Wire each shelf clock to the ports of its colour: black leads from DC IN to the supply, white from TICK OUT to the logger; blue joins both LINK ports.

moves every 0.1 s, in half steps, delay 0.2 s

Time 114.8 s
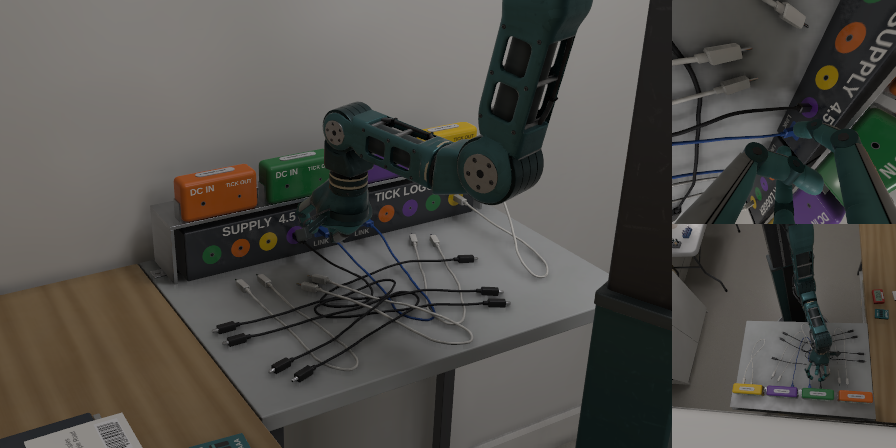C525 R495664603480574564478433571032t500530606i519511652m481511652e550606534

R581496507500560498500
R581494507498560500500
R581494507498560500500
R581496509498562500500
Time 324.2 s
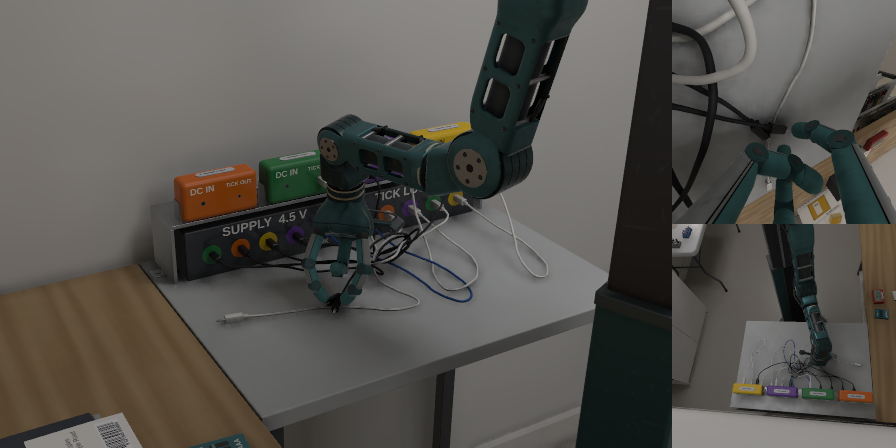C525 R497675568490587451482450415029t500529606i517510653m483510652e547606537

R504508500500512500500
R502508500500510500500
R502512504500508500500
R503514510
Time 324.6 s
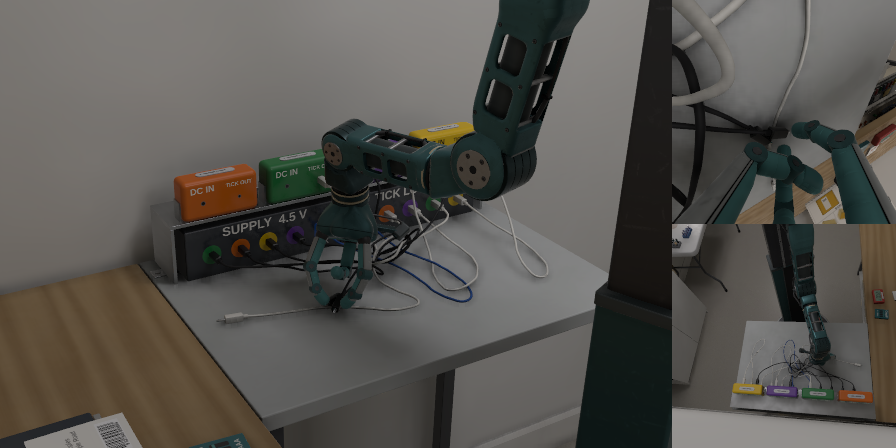C525 R498676568486587452476450417029t500529607i517510653m483510652e548606536

R505512514500502500500
R503504518
R505500518m501500500
R505500518
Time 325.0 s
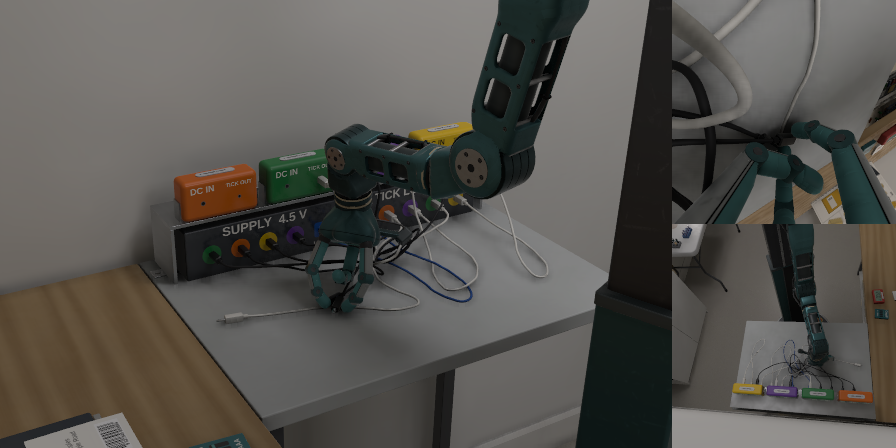C525 R498679571484587452474450418029t500529606i517510653m482510652e548606538

R503500512
Rm502499500
Rm503498500
Rm503498499
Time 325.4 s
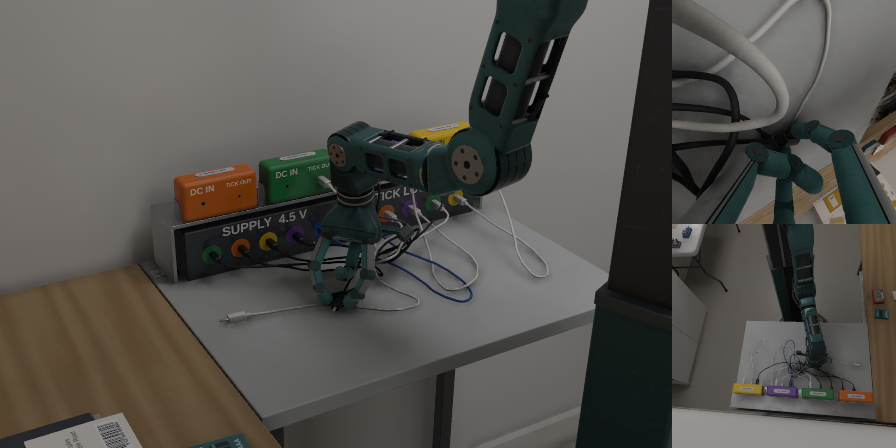C525 R499679573484587453474450417029t500529607i517510653m482510653e547605539

hold
Rm503498498
hold
Rm502499498
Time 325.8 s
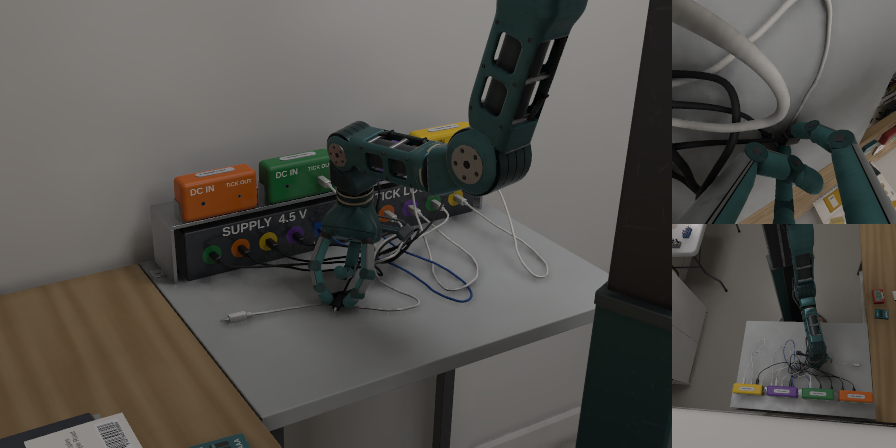C525 R499679573484587453474450417028t500529606i517510653m484509652e547605539

Rm500500499
Rm499501500
Rm498501501
hold
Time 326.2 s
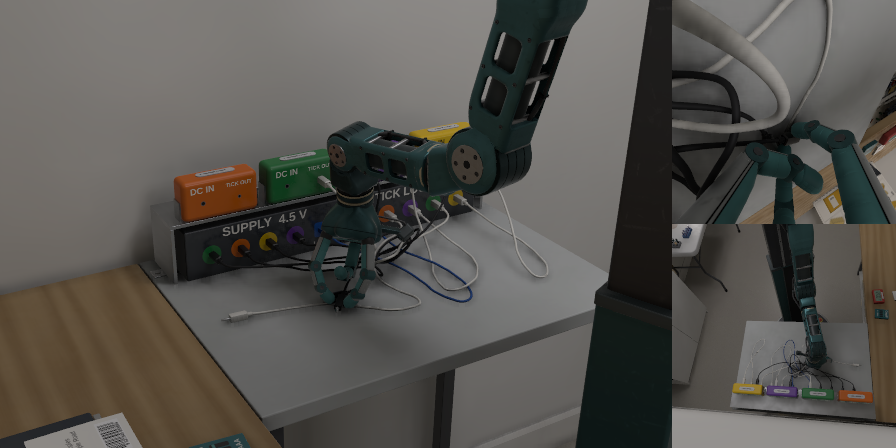C525 R499679573484587453474450417027t500529606i517510653m484509651e547605539

hold
hold
hold
hold
R502500502
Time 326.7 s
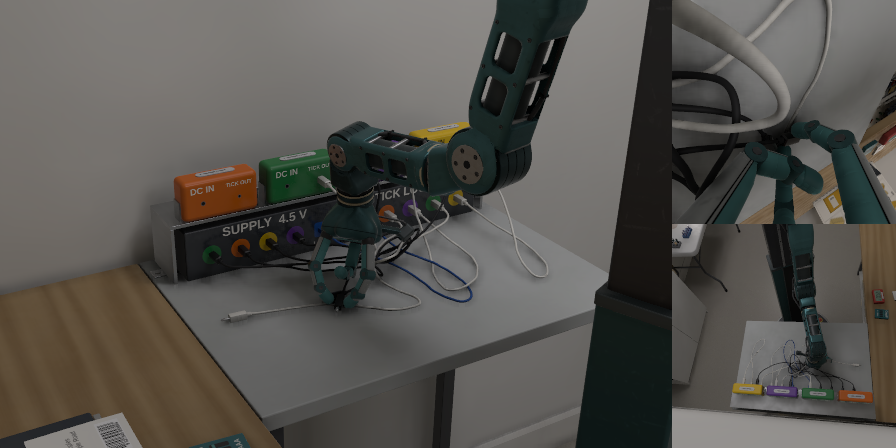C525 R499679573484587453474450417028t500529606i517510653m484510652e547605539

R504500506
hold
Rm500500501
hold
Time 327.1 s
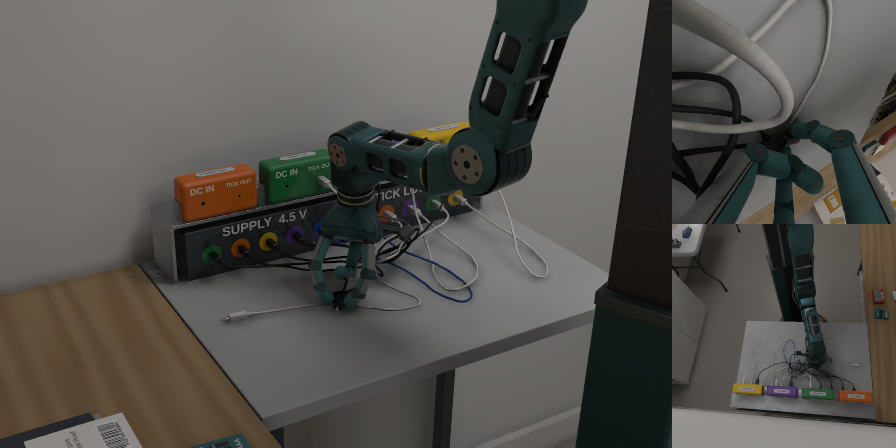C525 R499679574484587453474450417029t500529606i517510653m483510652e547605539

hold
hold
Ri483490493m517490493
hold
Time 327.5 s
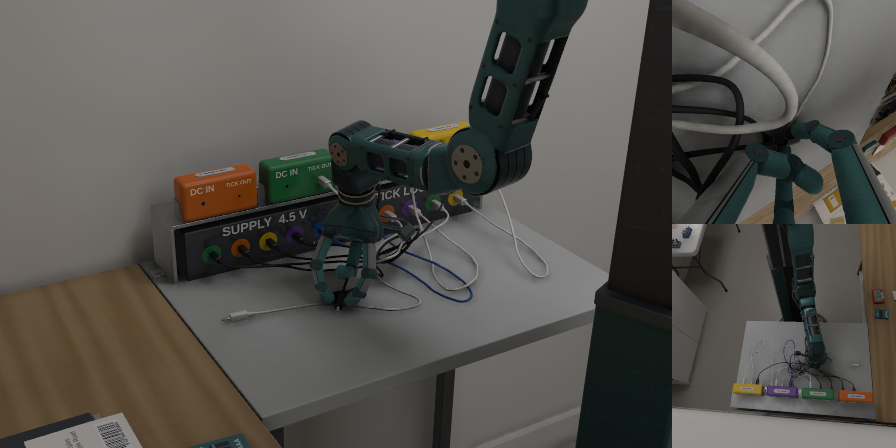C525 R499679574484587453474450417029t500529607i517510653m483510653e547605539

Rm518490492
Ri483490490m519489489
Ri482490489m519489488
hold
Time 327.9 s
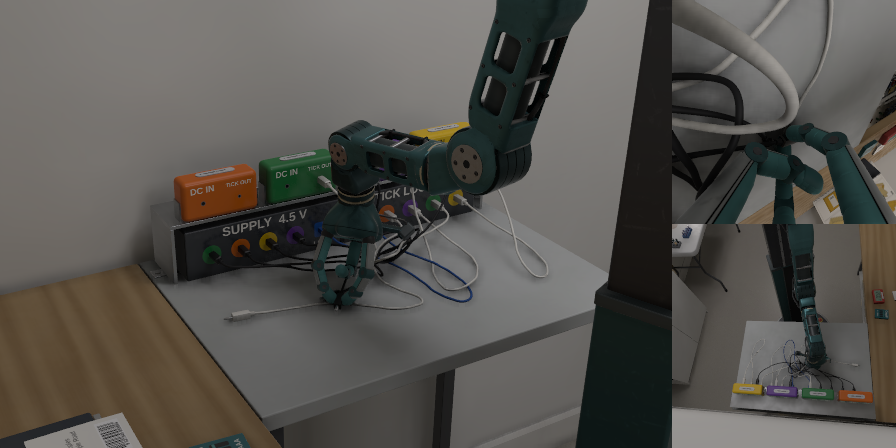C525 R499678574484587453474450417021t500529606i510506651m487507652e547605539

hold
Rt500500499
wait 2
R502488498498504500500
R502472496496508500500
R498460494492518501500
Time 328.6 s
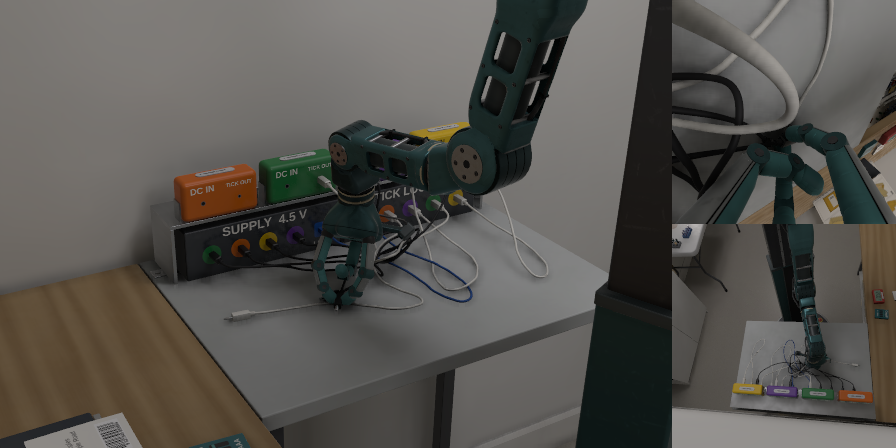C525 R499678574484587453474450418020t500529605i510506651m487507652e548605539

R494458494490530503500
R492460497490542505500
R490464497490552507500
R488468499490556507500
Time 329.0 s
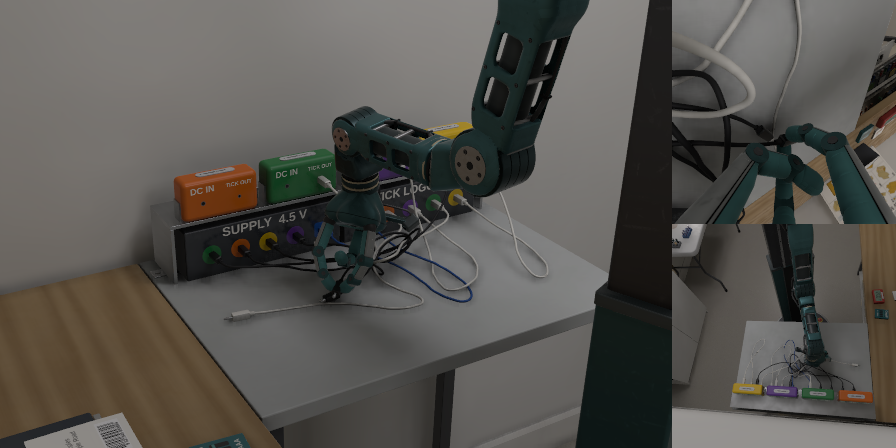C525 R498670573475584452462445426020t500529606i510506651m487507652e549606538

R488470501490556507500
R490472503492556507500
R490474505494554506500
R490478507496552506500
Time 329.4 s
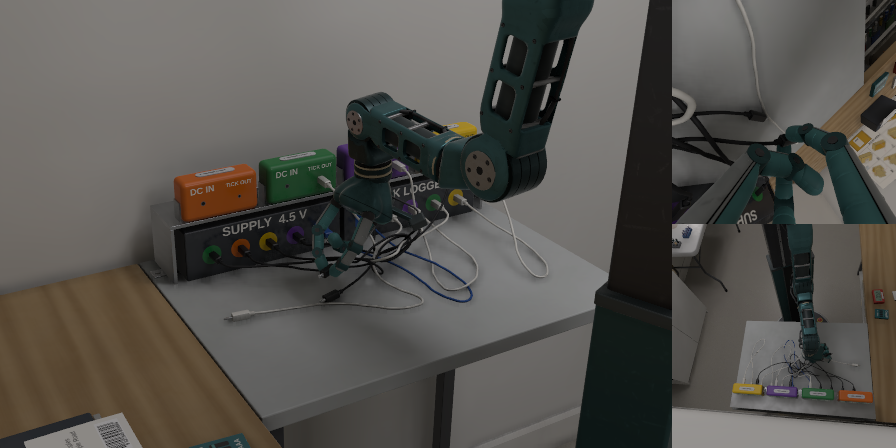C525 R495664573453579461439439449020t500529606i510506651m487507652e553607534

R491478509498552506500
R491480511498552506500
R491480511498550504500
R491482511498550504500
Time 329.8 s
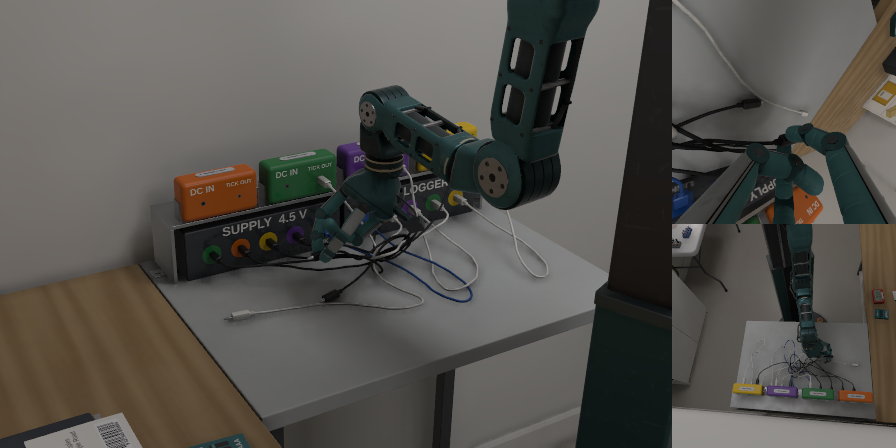C525 R493659575438576481427435477020t500529605i510506651m487507652e557607529

R491482513498550506500
R493484511498544504500
R493486509500536504500
R496492504500522502500
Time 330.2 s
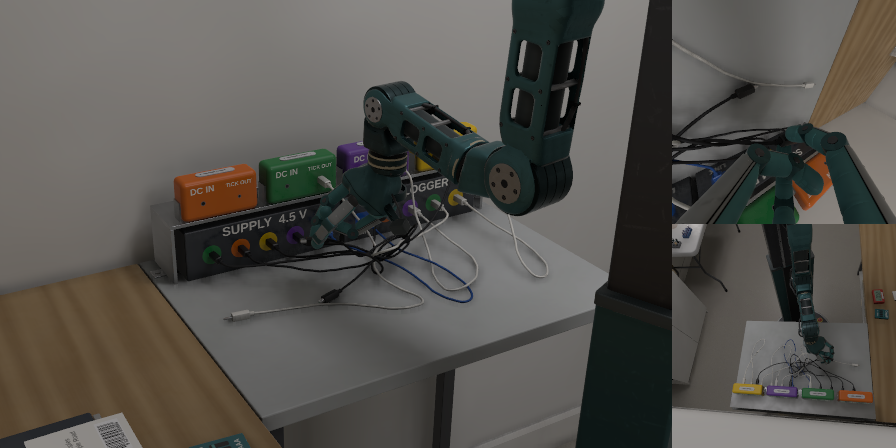C525 R491655578433574503426433504020t500529606i510506651m487507652e559607526

hold
hold
hold
hold
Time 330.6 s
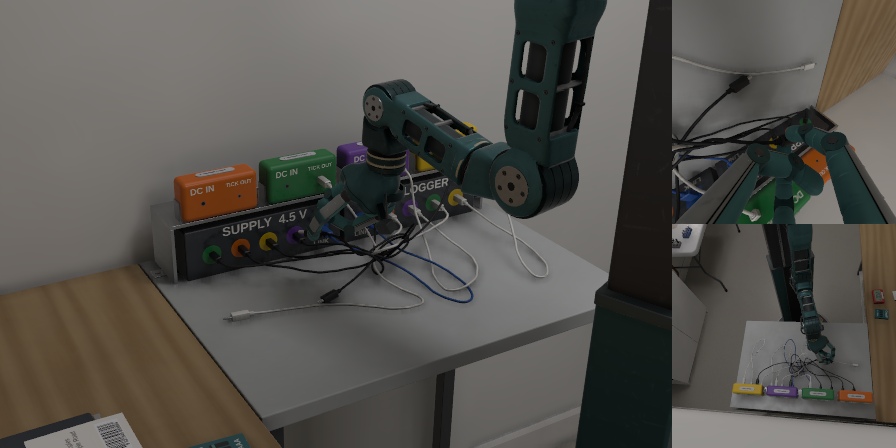C525 R490653579433573513428432514020t500529605i510506651m487507652e560607525

R497494510500516500500
R493488518500536500500
R490484527502548500500
R490484529502554500500
R488482531500554500500
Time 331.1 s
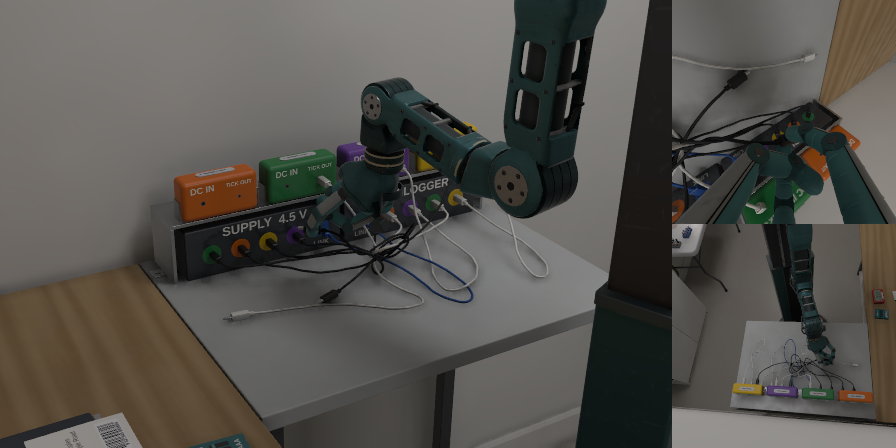C525 R490652582436573523431432525020t500529606i510506651m487507652e559607526

R486482533500554500500
R483484539500552500500
R481488543498548500500
R479492546498538500500
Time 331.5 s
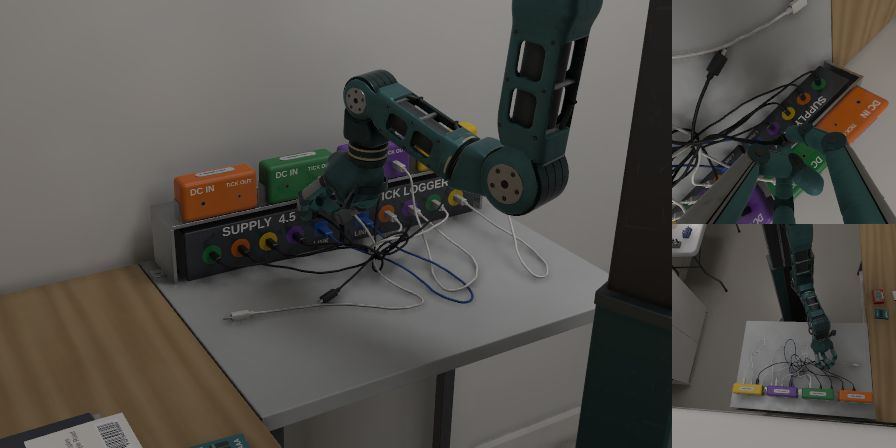C525 R488649588447573544443432546020t500529605i510506651m487507652e556607528

R479496544498528498500
R478498538498520498500
R482498531498516500500
R489498519500510500500
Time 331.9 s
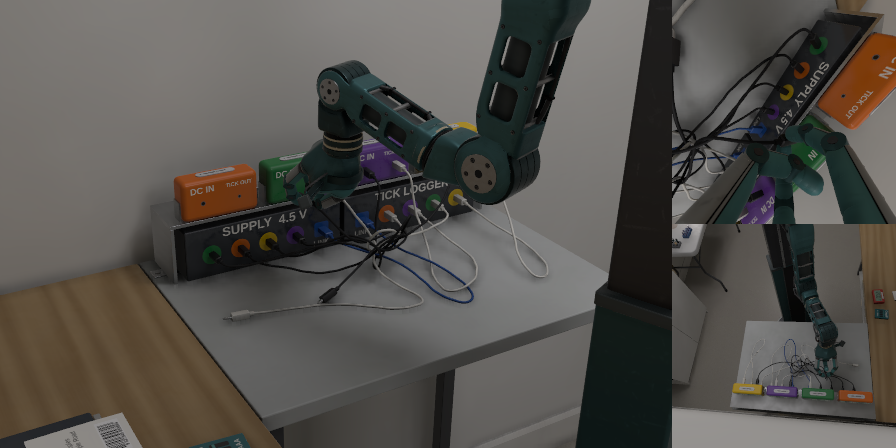C525 R484647599463574556459433562020t500529605i510506651m487507652e546606537

R497500508
hold
hold
hold
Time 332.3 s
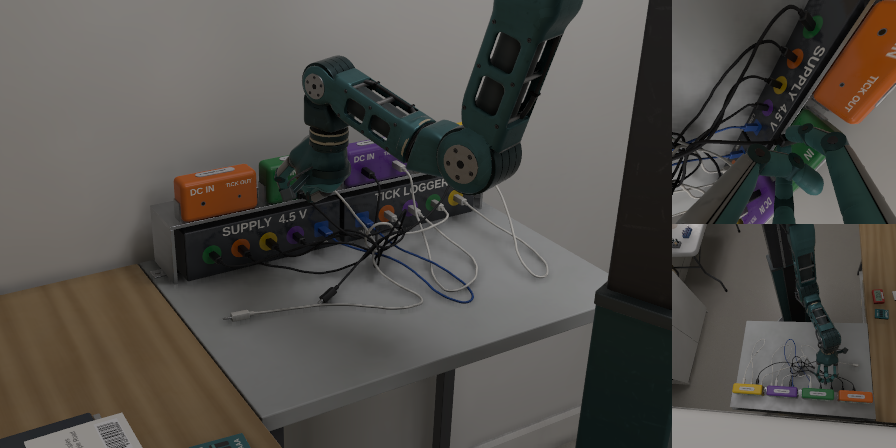C525 R482647602467574558463433564020t500529606i510506651m487507652e544605539

R498500502498506498500
R494500504496514498500
R492500505496518498500
R492500505496516496500
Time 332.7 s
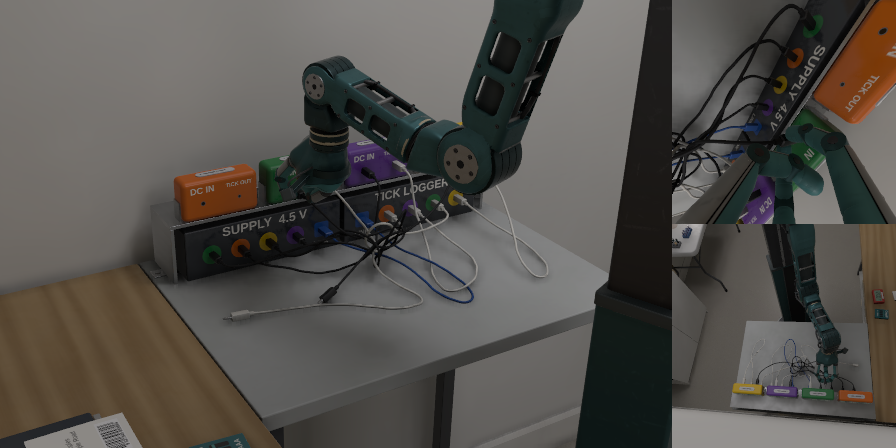C525 R482647603469575559464434566020t500529605i510506651m487507652e543604540

R492500507496510498500
R493500511
hold
hold
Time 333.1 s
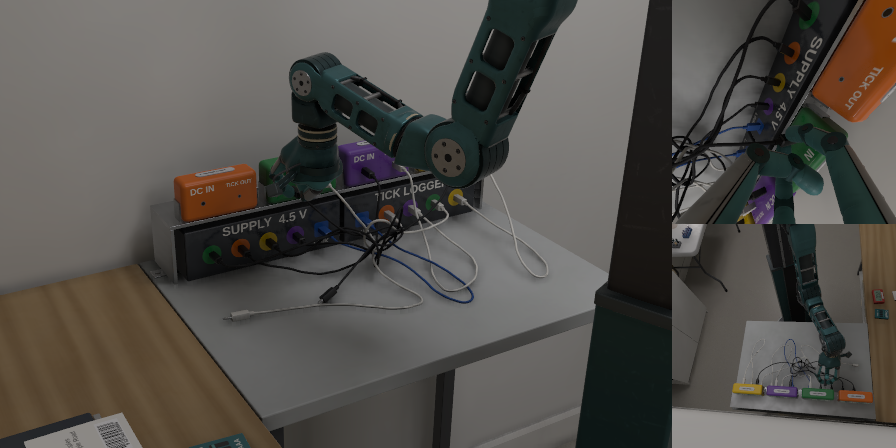C525 R480647604475577559470436570020t500529606i510506651m487507652e540603541

hold
R498500502
R496500506
R495498508
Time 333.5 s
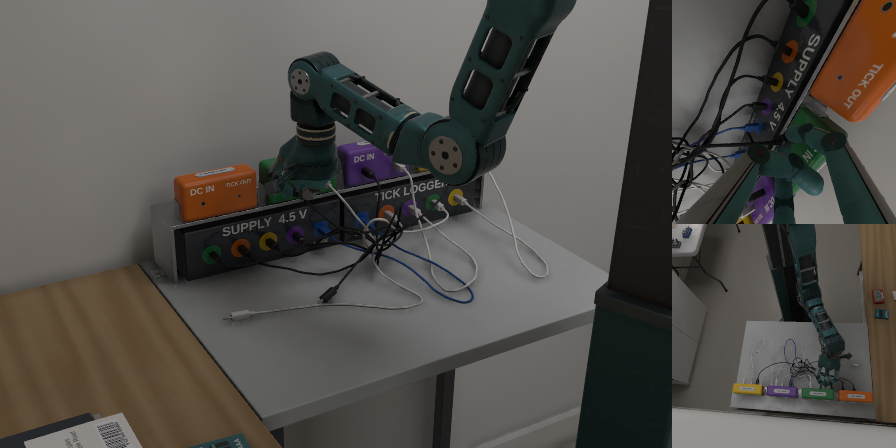C525 R480647605475577559470436571020t500529605i510506651m487507652e539603542

R495500508
R493500511
R491498515
R489498517
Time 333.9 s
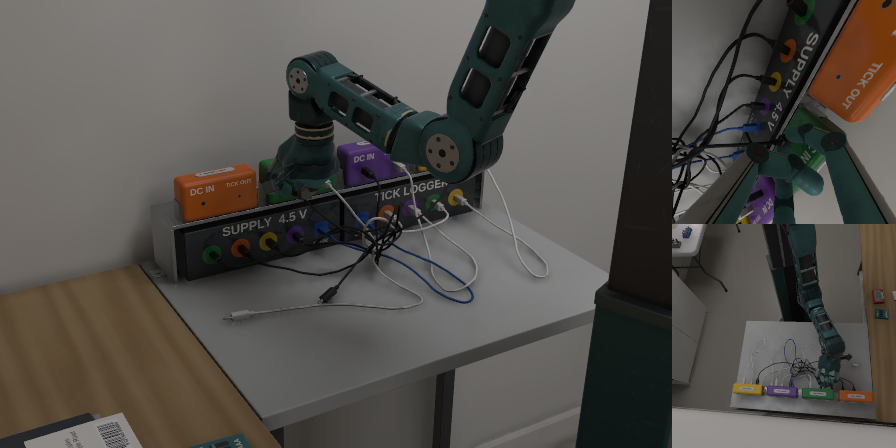C525 R479647606475577559470436571020t500529606i509505651m487507652e538603543

R489500519
R489500519
hold
hold
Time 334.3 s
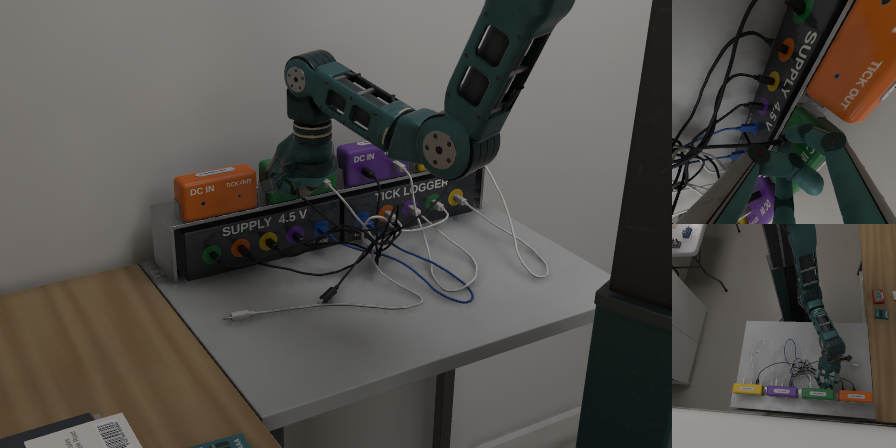C525 R479647607476577559470437571020t500529606i509505651m487507652e537602544

R489500517
Rt500500501
hold
hold
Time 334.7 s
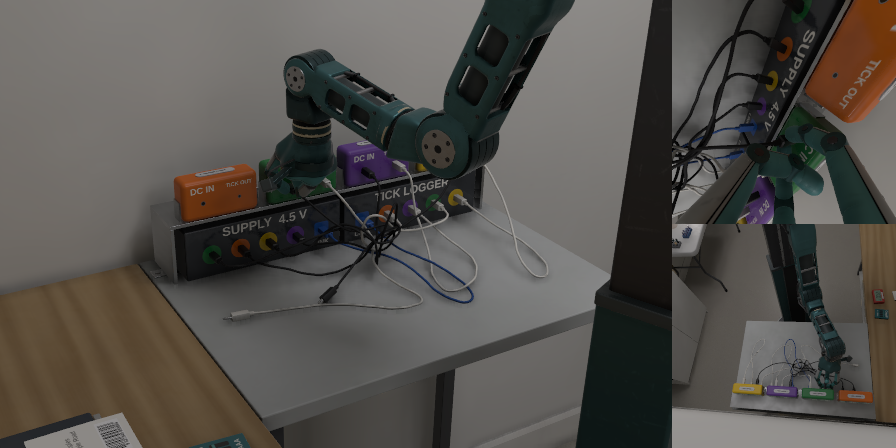C525 R478647608476577559470436571020t500529606i509505651m487507652e537602545

R498498502
R504498496
R504498496
hold
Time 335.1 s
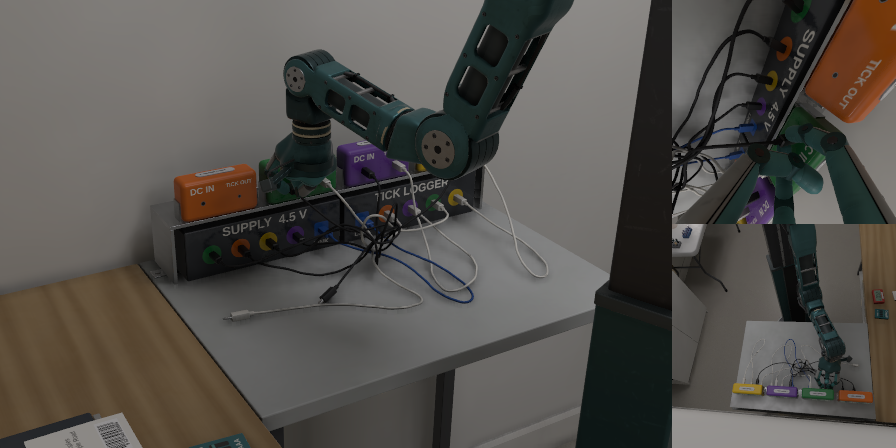C525 R478647607475577559470436571020t500529607i510506651m487507652e537602545

hold
hold
hold
Ri511506499m492505500
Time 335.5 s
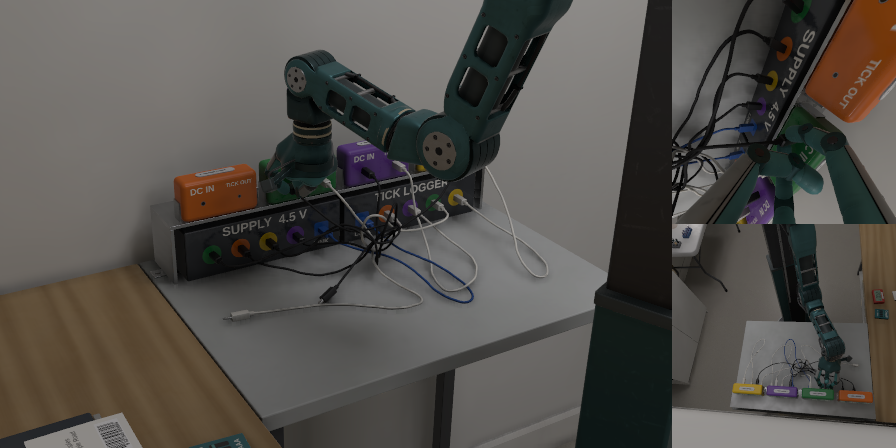C525 R478647607475577559470436571020t500529606i510506651m487507652e538602544

Ri510506499m489506499
Rm490506498
Ri509505501m493504500
Ri502501501m500500501
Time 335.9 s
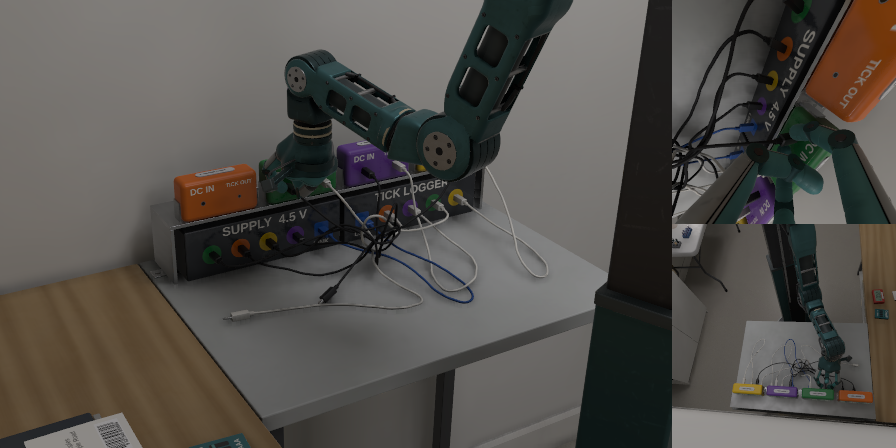C525 R479647607475577559470436571030t500529606i516510650m481511651e538602544

Ri500500502m503498502
Rt500500498i498499501
Rt500500499i498499501
Rm502499500
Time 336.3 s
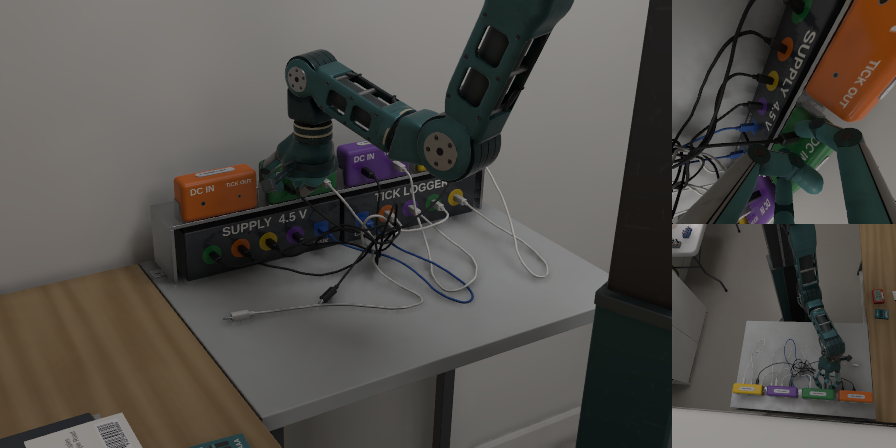C525 R479647607475577559470436571034t500529606i520512652m480512653e538602544

Rt500500501
Rt500500501
hold
R502500496
R511494481502494500500
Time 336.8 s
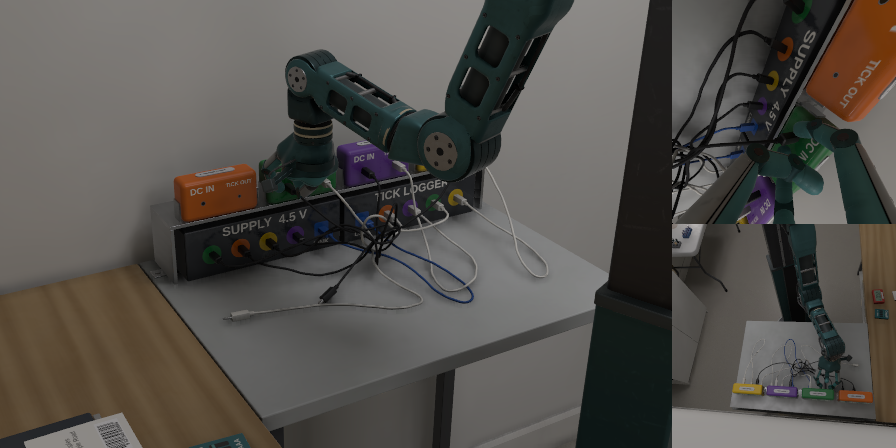C525 R479647607475577559470436571032t500529606i519511652m481511653e538602544

R524488462504488502500
R532484444506482504500
R534484438506478504500
R524496440504466502500
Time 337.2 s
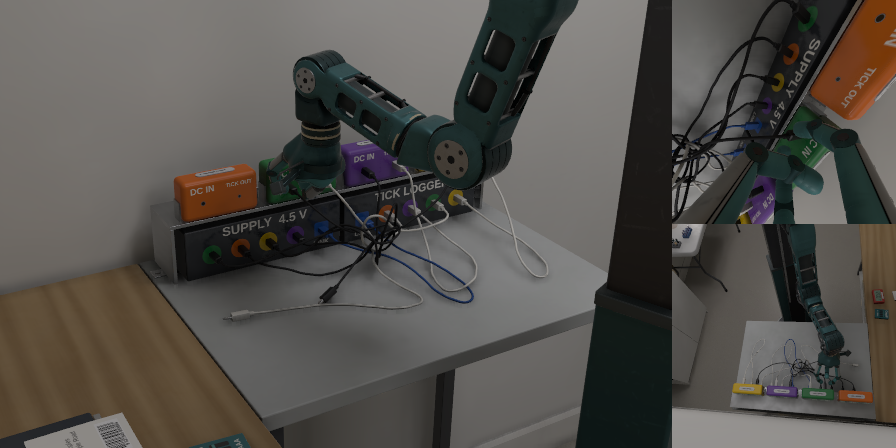C525 R482645602471576559467434568032t500529606i519511652m481511653e541604540

R510508447500454498500
R501516454496446496500
R499518458496444496500
R497520458496446494500
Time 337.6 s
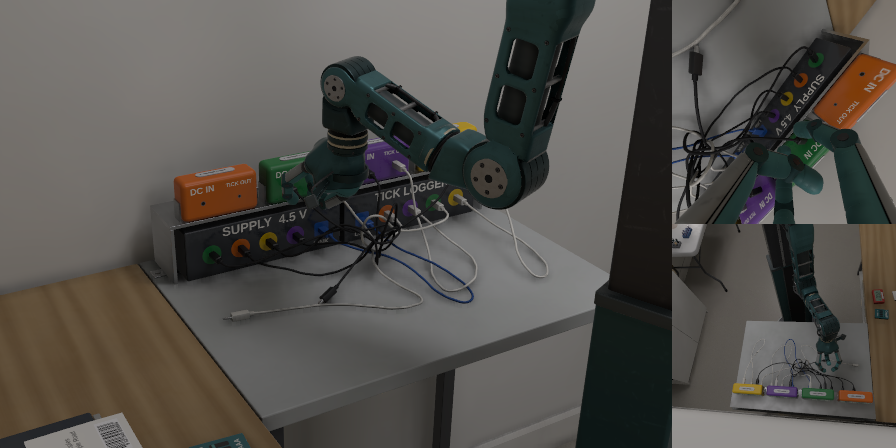C525 R485645588454575548447434553032t500529606i519511652m481511653e553607531

R499520458496446494500
R499520460495444492500
R502520466497444492500
R504522476497446488500
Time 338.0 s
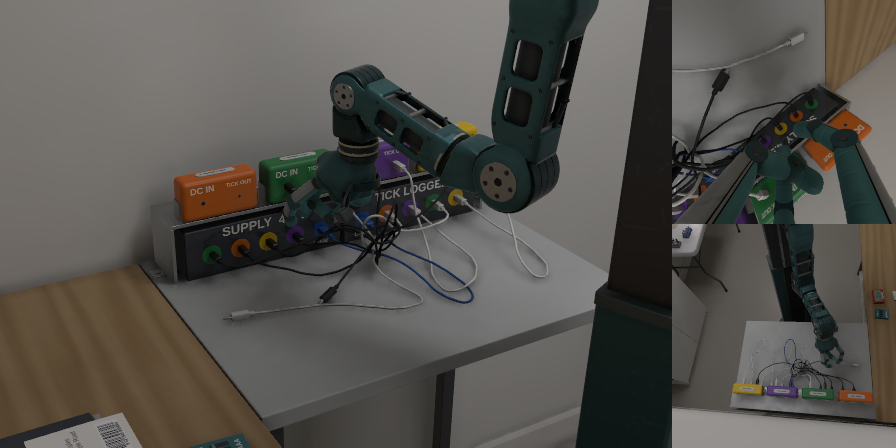C525 R485650579443578524428438530032t500529606i519511652m481511653e555607529

R509524485497448484500
R513526491499448482500
R516526493501448482500
R516526493503448482500
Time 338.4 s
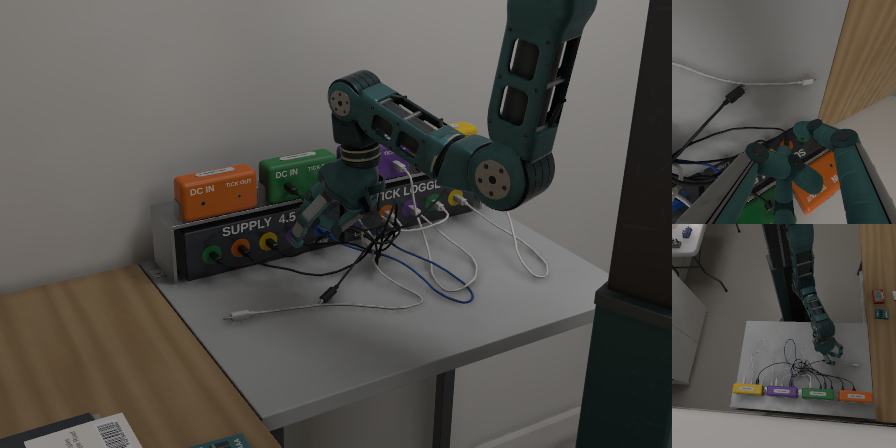C525 R486655574446584501416446501032t500529606i519511652m481511653e553607532

R514526493503448482500
R514526493505448480500
R514526497509448479500
R518528505511450479500
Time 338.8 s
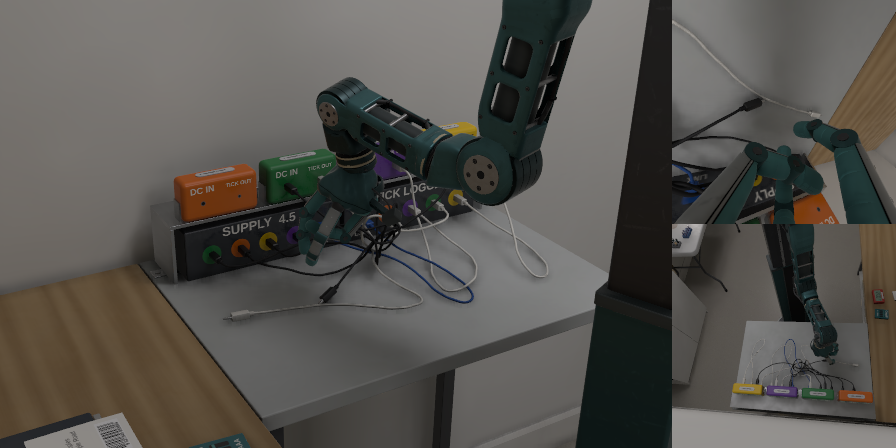C525 R490660573460591485415458468032t500529606i519511652m481511653e549606534

R521530515513456481500
R517524517513466485500
R513518515511476489500
R507510508506486494500
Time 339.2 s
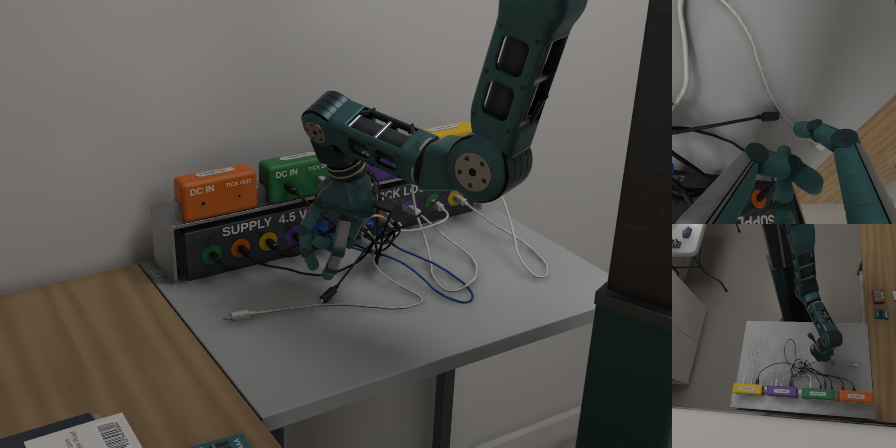C525 R494666575478596483426472439032t500529606i519511652m481511653e547606535

hold
R500500500
hold
hold
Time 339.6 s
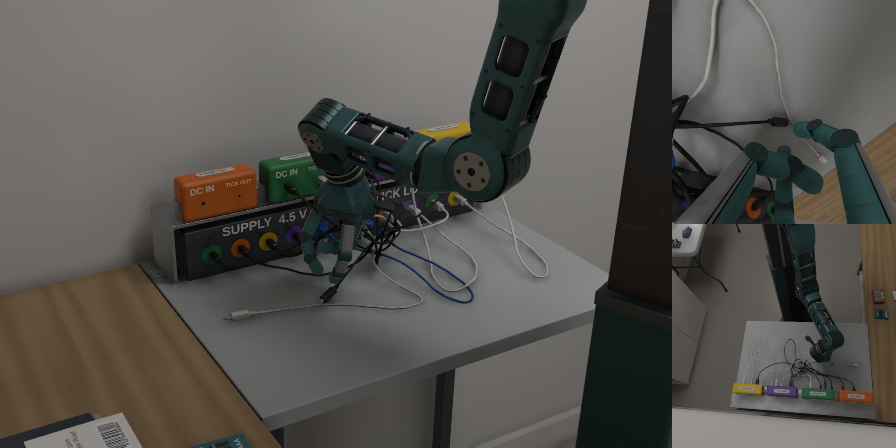C525 R495668576482597484429476434032t500529606i519511652m481511653e546606535

R502514504
R502530506498498502500
R503536508
R503532508
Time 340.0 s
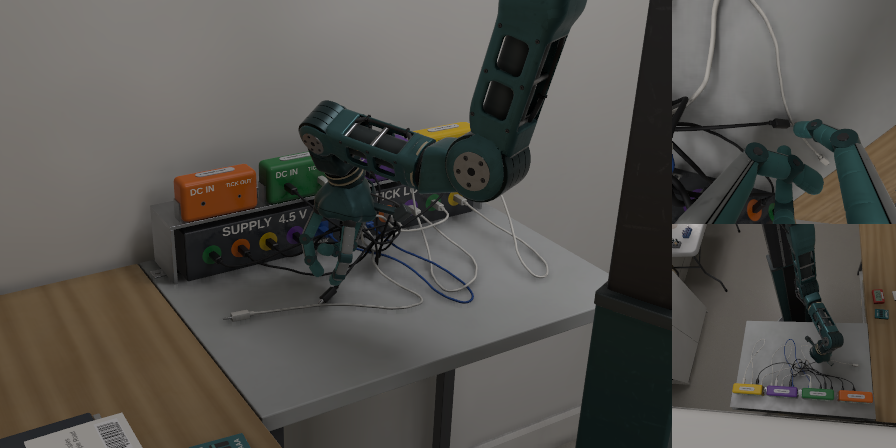C525 R496671576482597483429475434032t500529606i519511652m481511653e546606535

R505528508
R504524506
hold
R500504500
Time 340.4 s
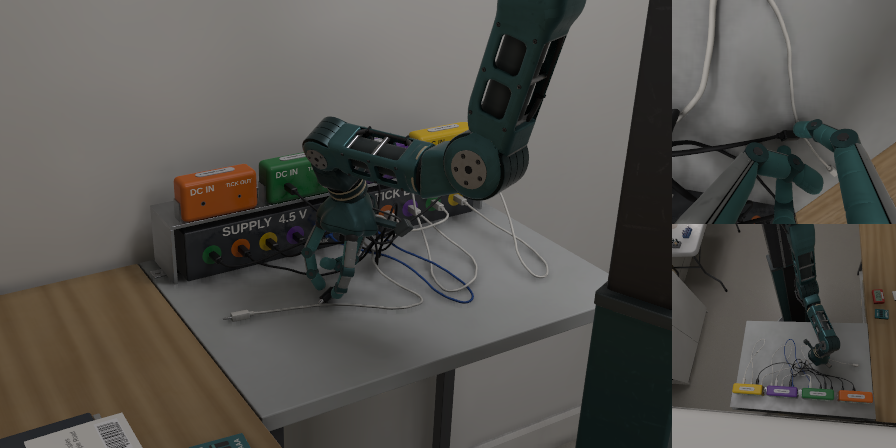C525 R496677578482597482430475434032t500529606i519511652m481511653e546606536

R500500500
hold
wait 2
Ri485491496m516491494
Ri483490494m517490493
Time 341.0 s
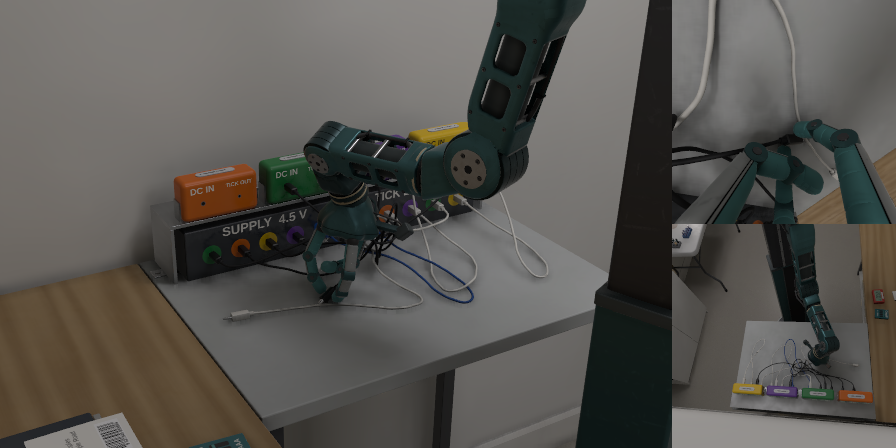C525 R496677578482597483430475434032t500529606i519511652m481511653e546606536

Ri483490493m517490493
Ri481489489m517490491
Ri481489487m518490489
Ri481489488
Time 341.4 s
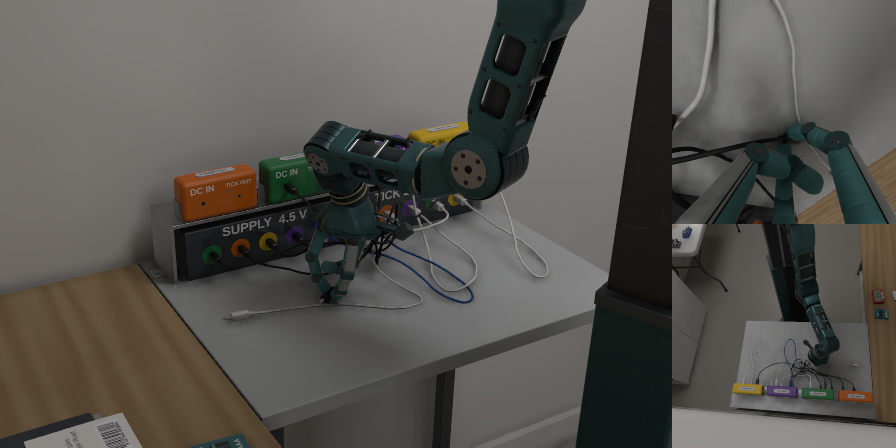C525 R496677578482597483430475434021t500529606i512507652m489507651e546606536

hold
Rt500500499
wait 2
R498488498496500502500
R494474498494502506500
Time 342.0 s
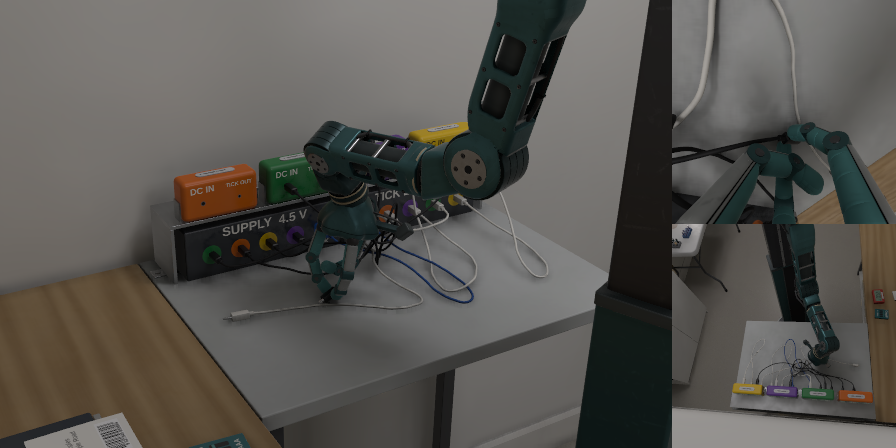C525 R496677578481597483430475434020t500529605i512507652m489506651e546606536

R488464497493506509500
R482464495489510513500
R470464494485520519500
R457464493482530523500
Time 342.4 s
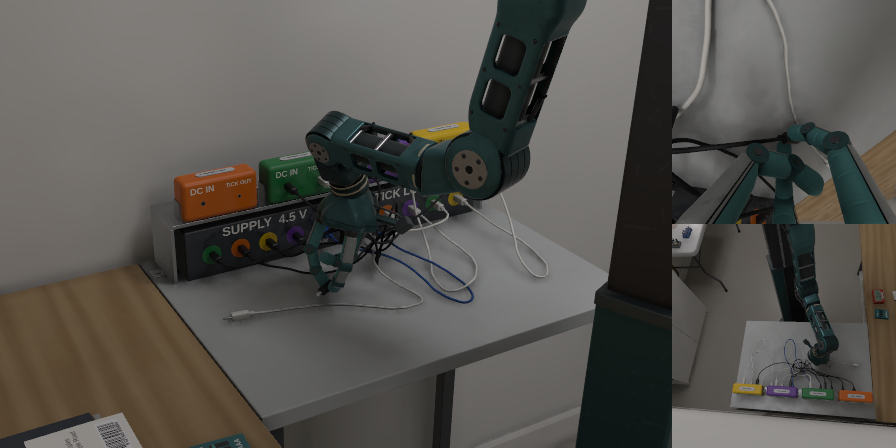C525 R495672577477595479429469437020t500529605i512507652m489506651e546606536

R451466491482536525500
R451468491484536525500
R451470491488536525500
R451470491490536523500
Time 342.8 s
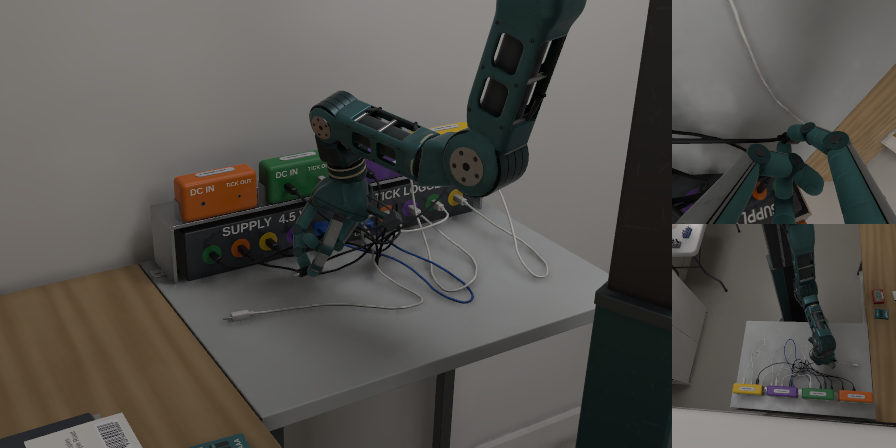C525 R485664575456587476425450458020t500529605i512507652m489506651e546605538

R449470491493536518500
R449472493495536516500
R456476495497534514500
R464480496497528510500
